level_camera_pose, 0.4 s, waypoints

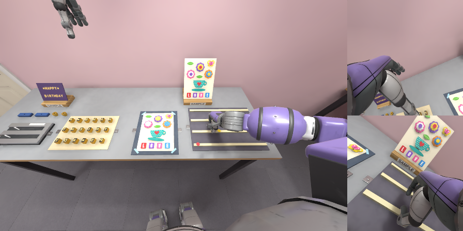R 208 545 357, 0 100 0, 0 0 100, 17, tips 17 24 107, 17 69 108, 6 43 74, -10 40 66. L -285 104 419, 0 100 0, 20 0 -98, 96, tips 15 12 123, 21 -106 124, 4 -106 125, -13 -107 122. Base. Head -11 52. Camera 596, 0 78 62, 100 0 0
R552636339500600500500500600017t500500500i500500500m500500500r500500500 L429526355500600500520500402096t500500500i500500500m500500500r500500500 B500500500 E500500

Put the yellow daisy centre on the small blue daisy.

R565641337500600500500500600017t500501499i499500500
